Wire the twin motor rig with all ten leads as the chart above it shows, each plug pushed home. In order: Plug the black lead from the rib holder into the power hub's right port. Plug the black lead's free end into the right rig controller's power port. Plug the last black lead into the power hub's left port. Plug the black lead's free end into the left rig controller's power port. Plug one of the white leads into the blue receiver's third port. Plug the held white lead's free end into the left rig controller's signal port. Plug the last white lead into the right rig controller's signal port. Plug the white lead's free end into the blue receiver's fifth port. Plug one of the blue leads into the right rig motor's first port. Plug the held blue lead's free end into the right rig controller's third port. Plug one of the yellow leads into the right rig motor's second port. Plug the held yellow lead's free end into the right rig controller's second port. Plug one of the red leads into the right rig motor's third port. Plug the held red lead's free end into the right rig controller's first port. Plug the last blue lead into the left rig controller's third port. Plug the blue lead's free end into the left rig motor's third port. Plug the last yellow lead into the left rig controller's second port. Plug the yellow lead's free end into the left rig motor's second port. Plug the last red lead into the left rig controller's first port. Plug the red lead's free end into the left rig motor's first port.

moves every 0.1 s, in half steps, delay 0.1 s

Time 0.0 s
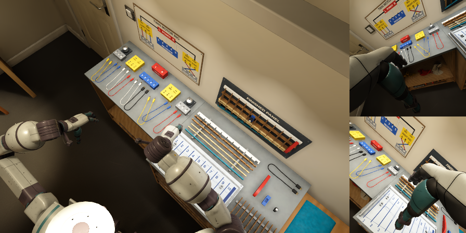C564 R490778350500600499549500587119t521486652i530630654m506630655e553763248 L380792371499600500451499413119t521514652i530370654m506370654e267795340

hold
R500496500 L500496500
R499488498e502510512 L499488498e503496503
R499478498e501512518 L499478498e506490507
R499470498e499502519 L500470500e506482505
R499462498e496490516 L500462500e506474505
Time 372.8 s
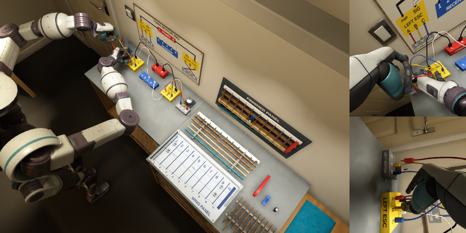C564 R411839532569566530480477595017t519530654i523580655m509554593e430803388 L389802534499600499431499428000t529450634i535435635m509444579e257764509

Rt502506499
hold
Ri500497500
Rt501505500i501494500
R498500501i501494500
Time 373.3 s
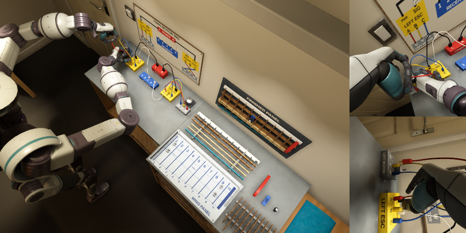C564 R411839533569566530480477595010t521536653i523579655m509554593e430803388 L389802534499600499431499428000t529450634i535435635m509444579e257764509

Rt501505500i501493500
Rt500505500i501494500
Rt500504500i501494500
Rt500504500i501494500
R503500497t500505500i501494499
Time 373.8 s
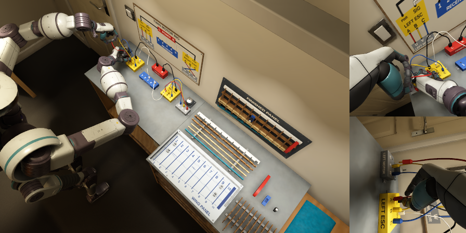C564 R411839533569566530480477595000t522543653i525569656m509554593e429803388 L389802534499600499431499428000t529450634i535435635m509444579e257764509

R505500496t500505500i501493499
Rt500505500
Rt499506500i500495499
R500506500i500499500
R500512500t501517494i502483494m500500498
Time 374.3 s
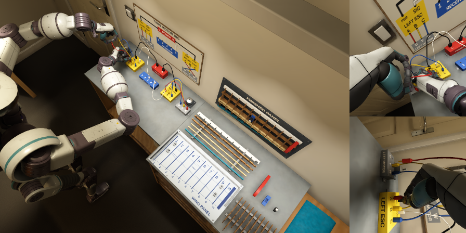C564 R412839532569566530480477595000t521547654i525567656m509554593e430803387 L389802534499600499431499428000t529450634i535435635m509444579e257764509

R500516500t504532486i506467485m500499496
R499518498t506543478i509455476e498502501
R499520498i509457476m500500496e499502498
R501522498t506539480i508459477m500500496e499506498
R503526497t505535483i507463481m500500496
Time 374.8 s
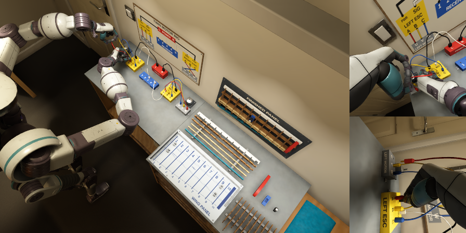C564 R411840532569565531480477595000t520551653i525565655m509554588e430804387 L389802534499600500431499428000t529450634i535435635m509444579e256764509

R503528497t505531486i507467484m500500496
R503530497498502501500t504526489i505471487m500500496
R503526497t504522492i505476490m500501497
R502526499t503517494i503480493m500501500
R503524503t503512496i502485495m500500502
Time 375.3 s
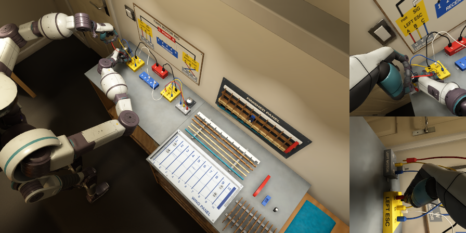C564 R411842532570565531480476595000t519551653i525566655m509555582e429805387 L389802534499600500431499428000t529450634i535435635m509444579e257764509

R503516503m500500503
R502510501t505513496i503484494
R502506501t505514496i503483494m500500502
R503502503t504516495i503482493
Rt504512497i502487496
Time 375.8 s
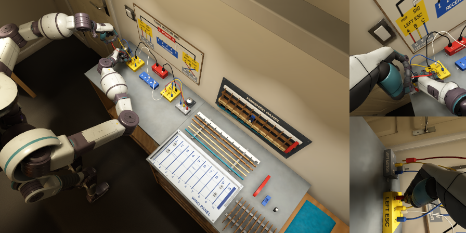C564 R411841532569565530480477595000t518551653i525565655m509555585e429805387 L389802534499600499431499428000t529450634i535435635m509444579e257764509

Rt504507498i502491497m500500501
Rt504507498i502490497m500500502
Rt504508497i502489496
Rt504510498i502488496
R500504500t504511497i502487495
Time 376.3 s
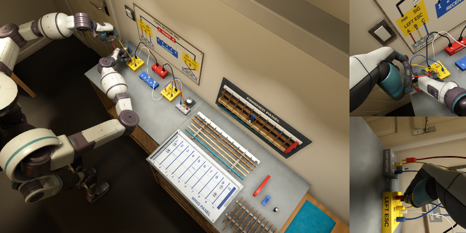C564 R412841532569565530480477595000t518551653i526565655m509554588e429804387 L389802534499600499431499428000t529450634i535435635m509444579e257764509

Rt504510497
Rt503503499i500495498m500500501
Rt503490500i498508500m500500504
Rt503483501i497518501m500500505
Rt504482500i498517499
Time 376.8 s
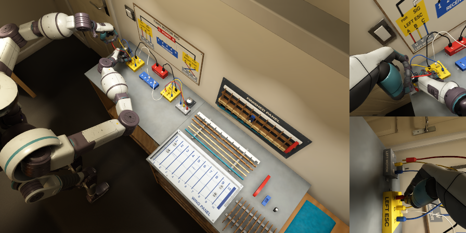C564 R412842532569566530480477595000t520544653i524573655m509554591e429805387 L389802534499600499431499428000t529450634i535435635m509444579e257764509

Rt502487500i499510499
Rt501496500
R500500500t500498500
hold
hold
hold
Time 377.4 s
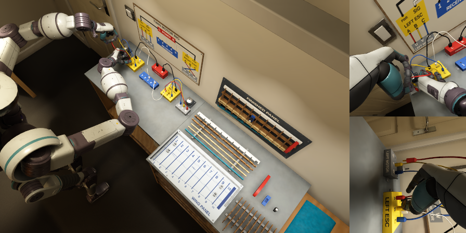C564 R412842532569566530480477595014t522534653i523582654m509554593e429805387 L389802534499600499431499428000t529450634i535435635m509444579e256764509

Rt499499501
R498498499
R486488496
R473478493500496500500
R460470485500488500500t500501500e514488492
R455468476502480501500e529484479
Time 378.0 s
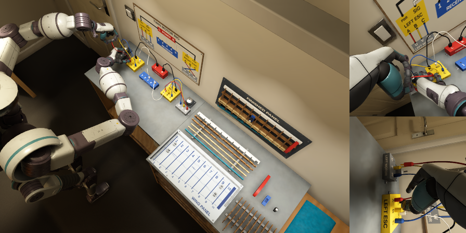C564 R406838531568566533476477594015t521533654i523582654m509554593e430803387 L389802534499600499431499428000t529450634i535435635m509444579e257764509

R462474472503470503500
R470486469503464503500
R478490469503462503500
R479492471503460503500
R475490474503460503500e546466459
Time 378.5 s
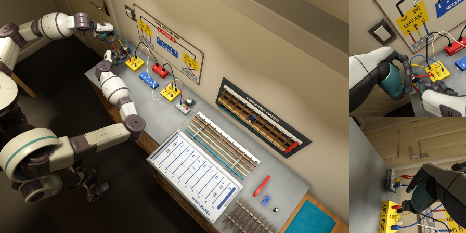C564 R397833524553565554449474582014t521534654i523582654m509554593e442799375 L389802534499600499431499428000t529450634i535435635m509444579e257764509

R470490482503462503500e539460471
R458488500503468503500e522462498
R448488522503474503500e501468525
R442490549e476480553
R448494564
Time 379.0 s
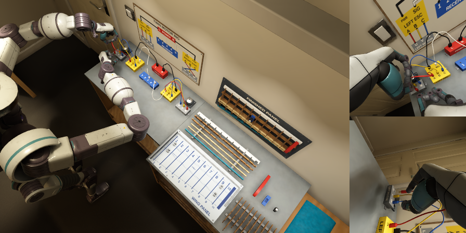C564 R385829527537564567431470566014t521534654i523582654m509554593e445791378 L389802534499600500431499428000t529450634i535435635m509444579e257763509

R479506561
R514514546
R530514531i500499500
R523510520
R511506509
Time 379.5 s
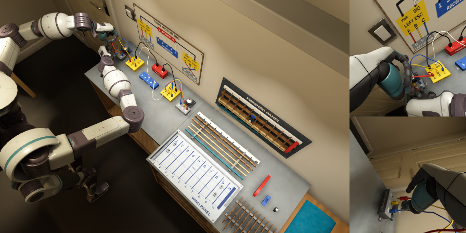C564 R385832538536565567431470566014t521534654i523582654m509554593e439790386 L389802534499600499431499428000t529450634i535435635m509444579e257763509

hold
hold
R500502500
Rt500503499
Rt500506499i500497500
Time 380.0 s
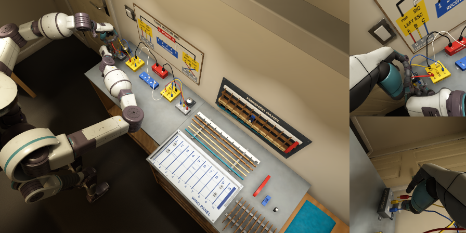C564 R386832539536565567431470566013t521534653i523582654m509554593e439790386 L389802534499600499431499428000t529450634i535435635m509444579e256764509

R500502500t500506500
Ri500496500
Rt500503500i500496500
Rt500504500
Rt500505500i501496500
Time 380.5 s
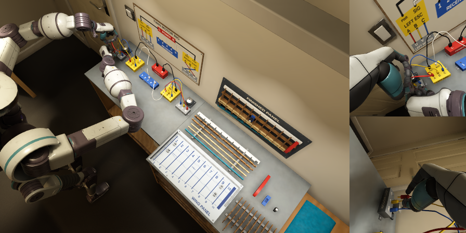C564 R386833539536565567431470566004t522541653i524576655m509554593e439790386 L389802534499600499431499428000t529450634i535435635m509444579e256764509

Ri501496500
Rt500505500
Rt500502499i500499500
Rt500506498i500496499m500500498
Rt501509497i501492497m500499496
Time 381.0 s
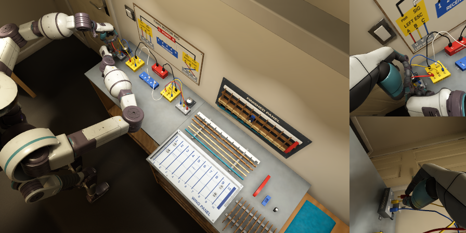C564 R386833539536564567431470566000t521545653i524574655m509554592e439790386 L389802534499600499431499428000t529450634i535435635m509444579e256764509

Rt501510497i501490497
Rt501510497m500500496
Rm500500496 Lt497492494i494504496m500501504
Rm500500496 Lt496503498i492494499m500502509
Rm500500496 Lt496510499i492488500m500499510
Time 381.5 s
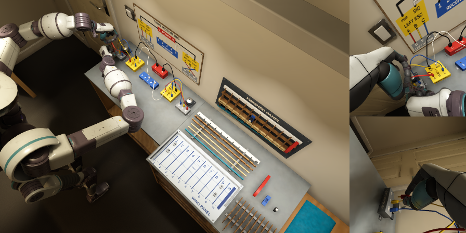C564 R386833539536564567431470566000t521546653i524573655m509554586e439790386 L389802534499600499431499428000t525450633i530433635m509446583e256764509

Lt499512500i496488501m500500508
Rm500500496 Lt499509501i498492501m500500506
Lt500503500i500498500
Rm500500497
Rm500501498
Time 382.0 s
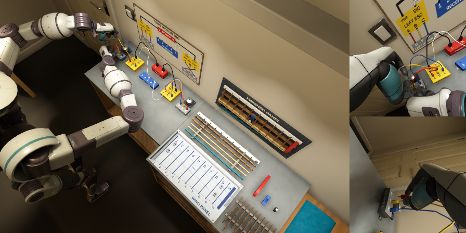C564 R386833539536564567431470566000t521546653i524573655m509554581e439790386 L389802534499600499431499428006t524461633i526422635m509446592e256764509

hold
L500496500
L497482503
R499500502500502500500 L493464504
R493500506498512499500 L486448508
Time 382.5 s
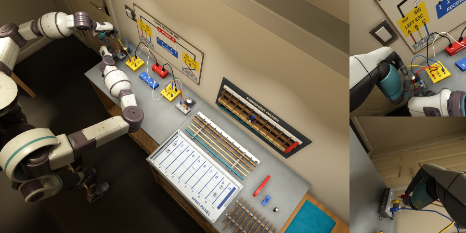C564 R386833539537565567431470566000t521546653i524573655m509555580e439791386 L389799534499600499431499428006t524461633i527422635m509446592e256762509

R486498510495522497500 L472442512
R479496515494532495500 L446446522e457470496
R476498518494536495500e443528546 L423454529e432470489
R474498518494538493500e436520552 L407464532e418476483
R477496520494540493500e431512556 L401468532
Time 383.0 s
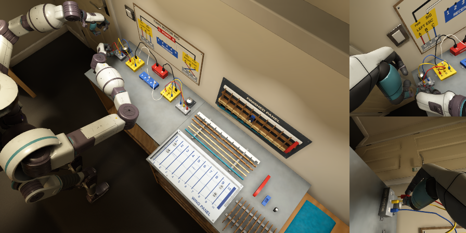C564 R382832542555566551451476584000t521546653i524573655m509555580e427797396 L373785540499600500431499428006t524461633i527422635m509446592e243755507

R478500523492540494500e430496565 L401470532
R482500530494538493500e432470573 L402470534
R490504545494532495500e429468569 L402472534
R500512554497524497500e426480560 L403470533
R514524548498514499500 L415474530498502501500
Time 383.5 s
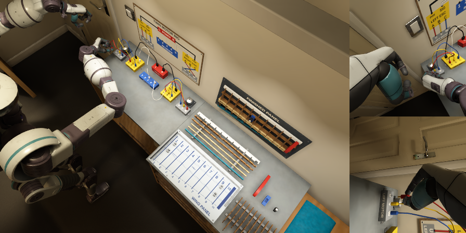C564 R380834551569566528478482596000t521546653i524573655m509555580e408793412 L346777549499600500431499428006t524461633i527422635m509446592e221750498

R525532534499504498500 L430478525
R529534519 L449484517
R523528508 L466488510
R513514502 L481494506
hold
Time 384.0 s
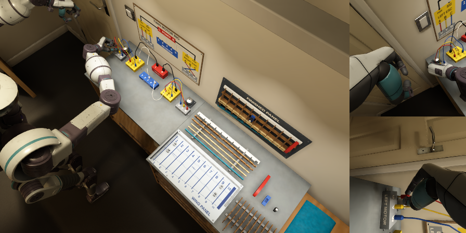C564 R385840556570566527479483596000t521546653i524573655m509555580e404794414 L334773553499600499430499428006t524461633i527422635m509446592e212748494

R500502500
hold
hold
hold
hold
R498502501
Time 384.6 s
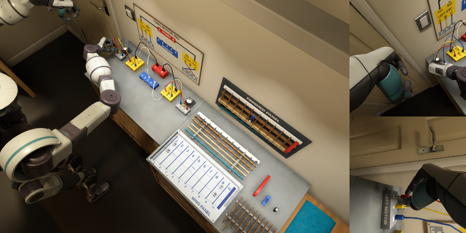C564 R385841556570566527479483596000t521546653i524573655m509555580e404794414 L333773553499600499430499428006t524461633i527422635m509446592e212748494

R498504501
R498506501
R500506500
R500510500
R499514498
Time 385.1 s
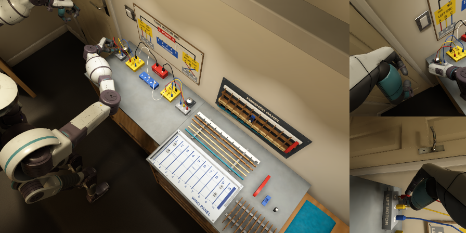C564 R385842556570566527479483596000t521546653i524573655m509555580e403795414 L333773553499600499430499428006t524461633i527422635m509446592e212748494

R499510498
hold
Rt503510497m500501499
hold
Rt503513496i502487496
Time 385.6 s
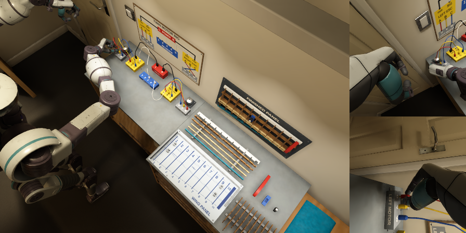C564 R385843556570566527479483596000t521546653i524573655m509556579e403795414 L333773553499600499430499428006t524461633i527422635m509446592e212748494

R502504499t504525490i505475490m500499502
Rt506538482i508463481
Rm500500501
R502504499i505462480m500501499
R501504498t507537482i507463481
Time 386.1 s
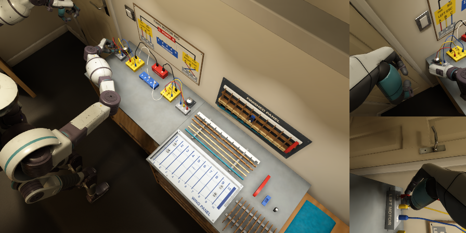C564 R385844556570566527479483596000t521547652i524572654m509555580e403796414 L333773553499600499430499428006t524461633i527422635m509446592e212748494

R501506498m500500499
R503510497
R503516497
R505520496e502502499
R505522496
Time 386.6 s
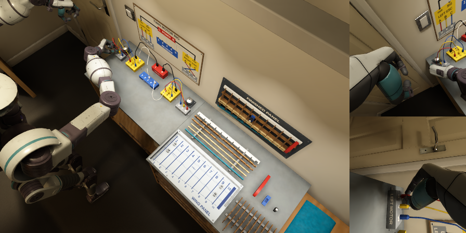C564 R385845555570566528479482596000t521548652i524573654m509556579e403796413 L333773553499600499430499428006t524461633i527422635m509446592e212748494

R505522496
R507520494
Rt507537482
R507520496
R506518498
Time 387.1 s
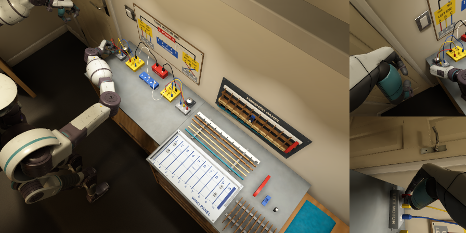C564 R385846555570565528479482596000t519550652i524574655m509556579e403797413 L333773553499600499430499428006t524461633i527422635m509446592e212748494

R504516501
R503508503
R503500503
R503500503
hold
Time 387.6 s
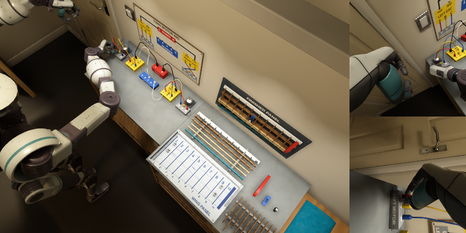C564 R385846555570566527479482596000t519550652i524574655m509556579e403797413 L333773553499600499430499428006t524461633i527422635m509446592e212748494

hold
hold
Rt506528488i505470487 L489502493
R501500502t502510497i502489497 L474502483
R491492498t500499500i500501500 L456502471
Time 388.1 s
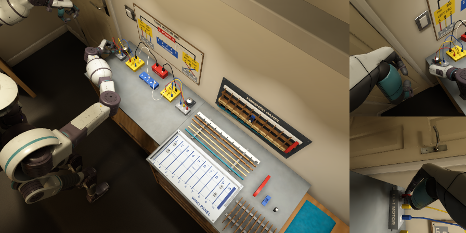C564 R385846556570566527479482596000t519549652i525574655m509556579e403796414 L331773551499600499430499428006t524461633i527422635m509446592e209747492

R478482496 L445502464
R461466487t500500499 L442500459
R450452473i499501500e507488502 L444498460
R453448454t501493501i499504500m500499505e522490491 L455500468
R458446437500498500500t502489501i499508500m500500507e537494483 L470502478
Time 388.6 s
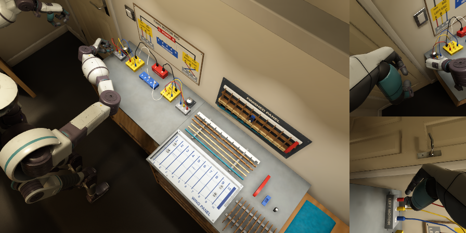C564 R375836550570565528479482596000t519547652i524576655m509555580e405794413 L317773542499600500430499428006t524461633i527422635m509446592e195742480

R459448427498492501500t502486501i499510500m500499509e546496474 L488504489
R459444425498486501500t501486501i498511500e553490469
R459442425498478499500t500488501i498510500m499498505e557484468
R459444427498472499500i499506500m499500503e561480465
R460444429498468499500t501496500i500502500m500500503e561476465
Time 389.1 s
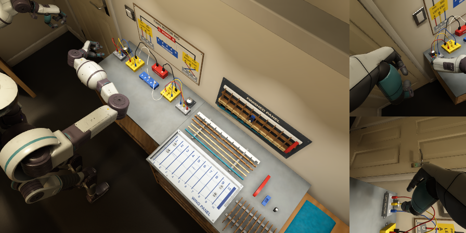C564 R364821530565565539463483591024t521528654i522591655m508554590e420792405 L315773540499600499430499428006t524461633i527422635m509446592e193741479

R460444430496466499500i500499500m500501502e559472466
R462446430496466499500e557468466 L500500500
R463446434496466499500e553462467
R465452439496468499500m500500501e546462472
R469458447498472501500e538466474
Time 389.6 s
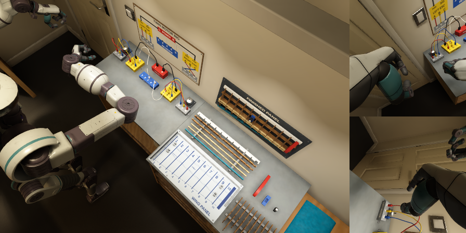C564 R353807513551566555437486576026t522526653i522590655m509554592e434783396 L315773540499600499430499428006t524461633i527422635m509446592e193741479

R477468459498478501500
R486476473498486501500
R492488488498492501500
R497496497
hold
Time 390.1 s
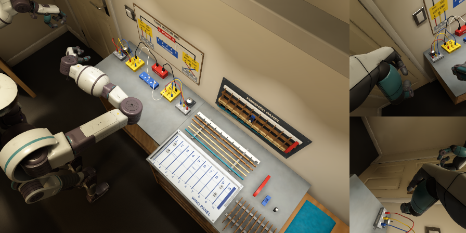C564 R349802507544566561428486568026t522526653i522590655m509554593e439779393 L315773540499600499430499428006t524461633i527422635m509446592e193741479

hold
hold
hold
hold
hold
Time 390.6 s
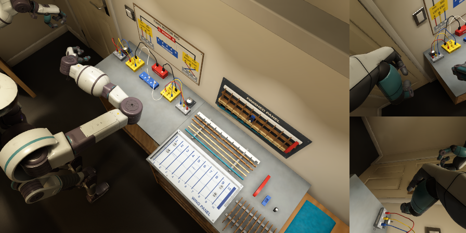C564 R349802507544566560428486568026t522526653i522590655m509554593e439779393 L315773540499600499430499428006t524461633i527422635m509446592e193741479

hold
hold
hold
hold
hold
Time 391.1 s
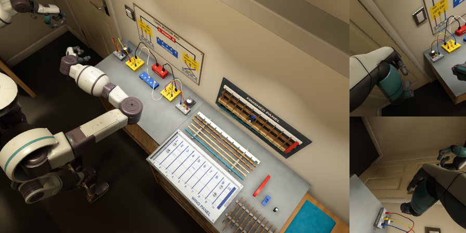C564 R349802507544566560428486568026t522526653i522590655m509554593e439779393 L315773540499600499430499428006t524461633i527422635m509446592e193741479

done
